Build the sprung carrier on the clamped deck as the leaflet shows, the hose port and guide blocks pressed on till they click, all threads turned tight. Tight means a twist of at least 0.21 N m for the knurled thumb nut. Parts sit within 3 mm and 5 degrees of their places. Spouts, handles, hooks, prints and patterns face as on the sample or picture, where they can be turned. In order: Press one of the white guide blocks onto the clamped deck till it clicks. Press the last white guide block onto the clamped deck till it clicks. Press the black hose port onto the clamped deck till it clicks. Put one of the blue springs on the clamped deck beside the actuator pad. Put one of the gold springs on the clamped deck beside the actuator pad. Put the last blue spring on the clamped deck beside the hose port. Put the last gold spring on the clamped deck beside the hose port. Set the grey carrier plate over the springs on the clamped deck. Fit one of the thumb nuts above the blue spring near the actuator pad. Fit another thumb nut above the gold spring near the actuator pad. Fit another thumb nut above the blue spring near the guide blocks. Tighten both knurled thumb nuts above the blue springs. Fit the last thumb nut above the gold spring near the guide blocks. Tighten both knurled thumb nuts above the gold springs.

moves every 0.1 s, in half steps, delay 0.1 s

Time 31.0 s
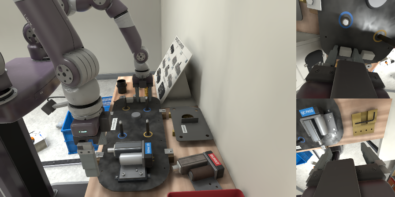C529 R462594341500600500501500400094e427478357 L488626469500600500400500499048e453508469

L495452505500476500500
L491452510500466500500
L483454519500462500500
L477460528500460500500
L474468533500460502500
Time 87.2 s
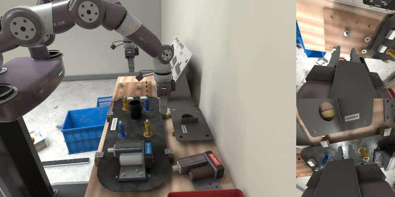C529 R508613421500600499500499400020e454515402 L472604516500600499500500400034e434490497

R498502498
hold
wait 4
R497498497 L499498496
hold
hold
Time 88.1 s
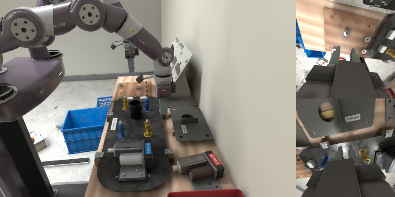C529 R508615421500600500500500400020e455516402 L472604516500600500501500400034e434490497

R498498498
hold
B504500500
B514500500
L500498498 B529500500
B540500500
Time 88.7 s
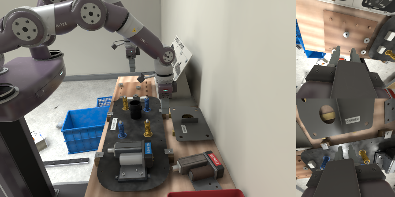C529 R511614421501600500500500400020e457516402 L475603516500600500501500400034e437490497

B546500500
B546500500
B539500500
B525500500
B511500500
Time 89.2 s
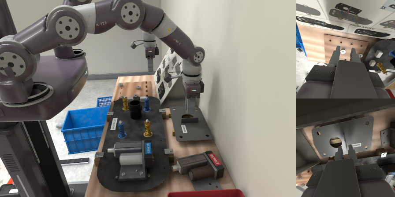C529 R536615421500600500500500400020e480516402 L500604516499600500500500400034e459490497

hold
hold
hold
hold
hold
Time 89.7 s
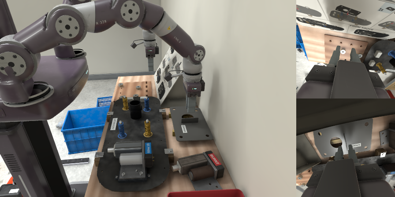C529 R535614421500600500500500400020e482516402 L499603516500600500501500400034e462490497

hold
hold
hold
hold
R497518497
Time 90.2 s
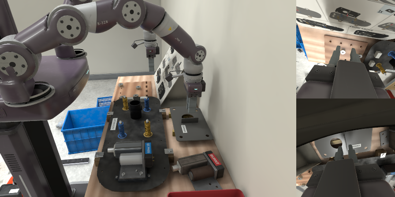C529 R536614421500600500500500400020e482516402 L500604516500600500501500400034e462490497

R494536499
R494540499500498500500
R494536499
R497532497
R498528498
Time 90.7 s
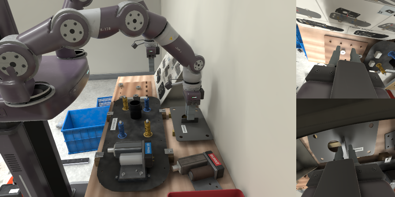C529 R535623421500600500501500400020e484521403 L500604516500600500501500400034e462490497

R498514498
R498502500
hold
hold
R498498498502500500480
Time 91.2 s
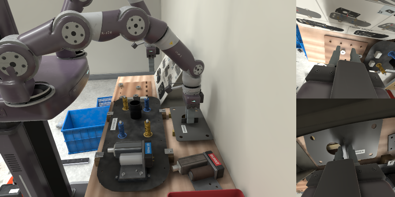C529 R535627421500600500501500400020e484525403 L500604516500600500501500400034e462490497

hold
hold
hold
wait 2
R496476499
R494452499
